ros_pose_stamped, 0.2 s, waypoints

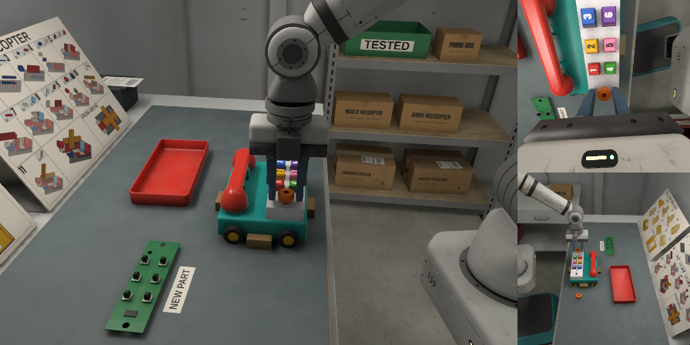R 442 -61 103, -1 1 -100, -99 16 1, 31. Camera 547 510 464, -9 -86 -49, -100 10 2
pose: {position: {x: 0.4423, y: -0.0607, z: 0.1026}, orientation: {x: 0.649, y: -0.761, z: -0.006, w: 0.001}}
gripper: {position: 0.0314}

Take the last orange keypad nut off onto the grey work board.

pose: {position: {x: 0.4422, y: -0.0608, z: 0.1027}, orientation: {x: 0.482, y: -0.876, z: -0.003, w: 0.003}}
